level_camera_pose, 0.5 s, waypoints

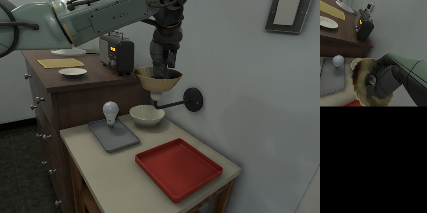R 8 166 601, 0 100 0, 9 0 100, 37, tips 19 28 148, 31 85 150, 7 84 150, -13 52 68. Camera 421, 3 40 91, 100 -9 0
R502542400500600500509500600037t500500500i500500500m500500500r500500500

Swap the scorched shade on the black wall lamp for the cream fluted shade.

R501533400500600500513500599023t502524493i498486497m500488496r500501500
